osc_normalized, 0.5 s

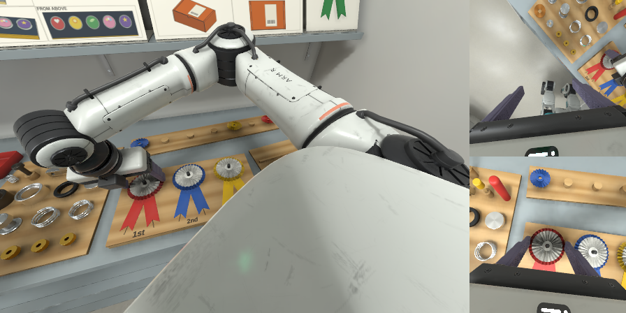R 491 -108 43, 32 -25 -91, -61 -79 0, 91. L 382 198 248, 0 0 -100, 30 -95 0, 128. Base. Head -52 46. Camera 120 -63 415, 43 -55 -72, -78 -62 0

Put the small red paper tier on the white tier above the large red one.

[-0.007, -0.043, 0.112, 0.000, 0.000, 0.000, -0.42, 0.000, 0.000, 0.000, 0.000, 0.000, 0.000, -1.00, 0.000, 0.000, 0.000, 0.000, 0.000]
